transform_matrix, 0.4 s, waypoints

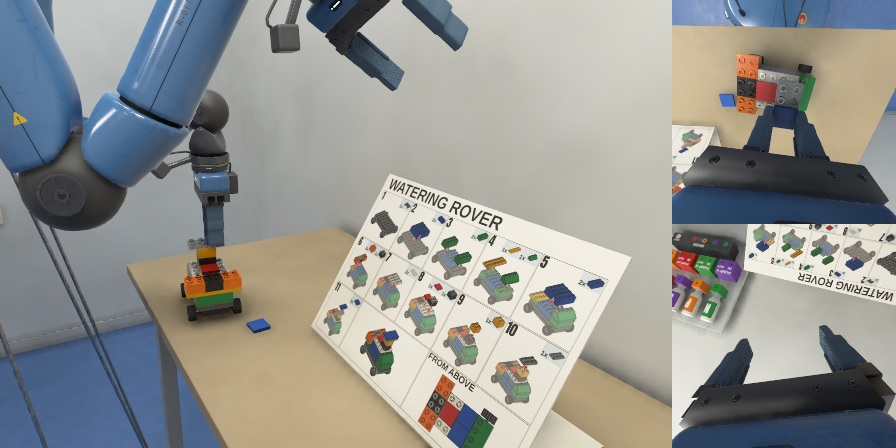R 549 -250 456, 81 -6 -58, -25 86 -44, 94. L 338 117 135, 1 0 -100, -10 100 0, 31. Base. Camera 293 -762 449, 29 90 -32, 95 -30 3
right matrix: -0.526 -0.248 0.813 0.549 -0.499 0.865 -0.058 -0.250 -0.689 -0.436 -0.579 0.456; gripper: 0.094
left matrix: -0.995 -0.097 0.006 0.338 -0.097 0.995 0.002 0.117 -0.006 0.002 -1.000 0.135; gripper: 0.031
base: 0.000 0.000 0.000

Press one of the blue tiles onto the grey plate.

right matrix: -0.527 -0.249 0.812 0.551 -0.499 0.865 -0.059 -0.249 -0.688 -0.436 -0.580 0.456
left matrix: -0.996 -0.093 0.006 0.338 -0.093 0.996 0.002 0.118 -0.006 0.002 -1.000 0.135; gripper: 0.041
